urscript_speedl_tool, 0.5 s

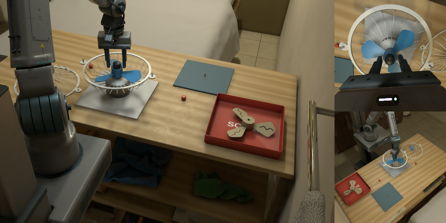R -158 677 1099, 1 100 1, -100 1 -2, 46. Base. Camera 816, 3 63 78, 100 -4 0

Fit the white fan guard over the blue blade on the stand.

speedl(in_tool([-0.002, 0.009, -0.064, 0.00, 0.00, -0.06]), a=5)
rq_move(148)
set_base([0.000, 0.000, 0.000])
